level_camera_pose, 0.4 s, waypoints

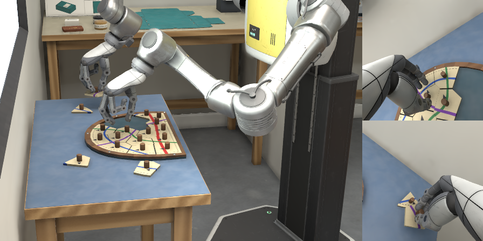R -268 608 1843, 0 100 0, -98 0 -21, 6, tips 16 37 134, 26 60 135, 7 60 135, -11 45 64. L -167 612 1583, 0 100 0, 94 -1 34, 29, tips 15 -28 134, 26 -73 135, 7 -74 135, -10 -44 71. Base. Camera 679, 0 36 93, 100 -1 0
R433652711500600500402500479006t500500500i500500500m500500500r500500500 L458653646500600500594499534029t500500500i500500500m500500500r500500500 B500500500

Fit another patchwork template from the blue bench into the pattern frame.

R458652679500600500401500489000t500506498i499497499m500497499 L439654613500600500576500566030
